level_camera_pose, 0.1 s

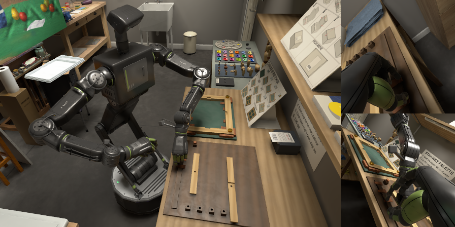R -121 774 717, 38 86 34, 65 -51 57, 36, tips 15 22 124, 24 72 125, 6 72 125, -10 40 66, -22 39 59. L 8 885 750, 0 100 0, 14 0 99, 18, tips 15 -24 124, 15 -70 125, 6 -44 74, -10 -40 66, -22 -39 60. Base. Camera 926, -2 61 79, 100 3 0
R470694429538586534565449557036t500500500i500500500m500500500r500500500l500500500 L502721438500600500514500599018t500500500i500500500m500500500r500500500l500500500 B500500500

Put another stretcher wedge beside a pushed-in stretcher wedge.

Rm500501500 L507720434500600500515500599018t499500500
